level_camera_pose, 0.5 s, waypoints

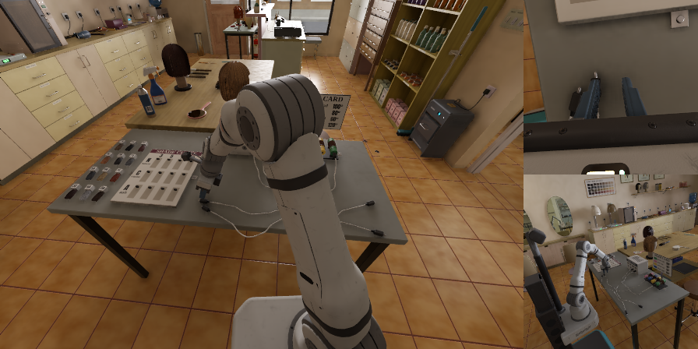R -219 572 499, -36 93 5, 13 -1 99, 29. Base. Camera 609, 0 69 72, 100 0 0
R445643375464593505513499599029 B500500500

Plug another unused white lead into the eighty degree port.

R446639370464593505513499599029
